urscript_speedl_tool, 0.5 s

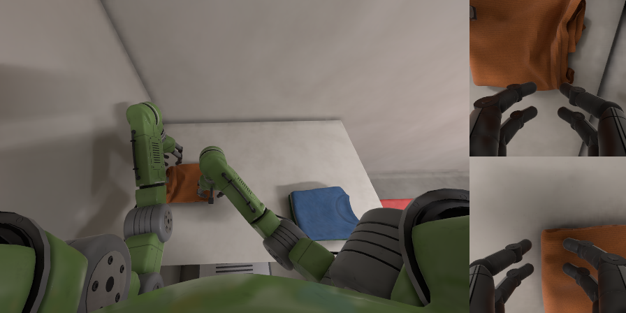R -95 694 259, -12 99 0, -99 -12 -4, 39, tips 18 -28 147, 18 28 147, -18 28 147, -18 -28 147. L -267 624 374, 1 100 1, -99 1 -12, 28, tips 18 22 147, 18 -22 147, -18 -21 146, -18 22 146. Base. Head -3 58. Camera 745, 0 85 53, 100 0 0

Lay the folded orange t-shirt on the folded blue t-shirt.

speedl(in_tool([-0.003, -0.007, 0.050, 0.00, 0.00, 0.00]), a=5) # right
rq_move(175) # right
set_thumb([0.000, 0.000, 0.000]) # right
set_index([0.000, 0.000, 0.000]) # right
set_middle([0.000, 0.000, 0.000]) # right
set_ring([0.000, 0.000, 0.000]) # right
speedl(in_tool([0.000, 0.000, 0.000, 0.00, 0.00, 0.00]), a=5) # left
rq_move(199) # left
set_thumb([0.000, 0.000, 0.000]) # left
set_index([0.000, 0.000, 0.000]) # left
set_middle([0.000, 0.000, 0.000]) # left
set_ring([0.000, 0.000, 0.000]) # left
set_base([0.000, 0.000, 0.000])
set_head([0.00, 0.00])
